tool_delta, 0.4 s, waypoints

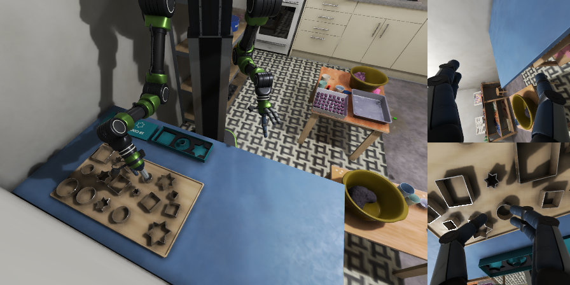R -289 729 423, 1 100 1, -74 0 67, 38, tips 0 -28 145, 12 27 147, -12 27 147. L 277 671 645, 17 32 -93, -6 95 31, 126, tips 0 75 145, 12 -74 147, -12 -74 147. Base. Camera 1612, 1 77 64, 100 -1 0

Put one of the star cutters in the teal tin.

R548492523500501503499t500500500i500500500m500500500 B500500500
